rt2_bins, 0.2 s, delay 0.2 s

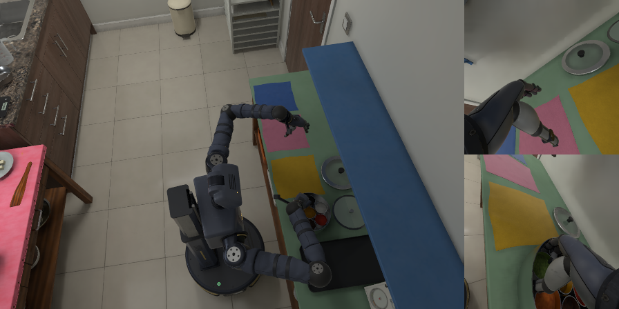R 430 -8 821, 0 0 -100, 75 66 0, 45, tips 16 6 124, 15 87 126, 6 44 71, -10 40 62, -22 40 56. L 530 340 953, 0 0 -100, -100 0 0, 96, tips 15 12 123, 21 -106 124, 4 -106 125, -13 -107 122, -28 -104 102. Base. Camera 52 -527 2378, 7 50 -86, 97 -23 -6

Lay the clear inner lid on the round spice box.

0 128 128 131 128 128 128 137 128 128 128 128 128 128 128 128 128 128 128 129 129 128 129 128 128 128 128 128 128 0 128 128 128 128 128 128 128 128 128 128 128 128 128 128 128 128 128 128
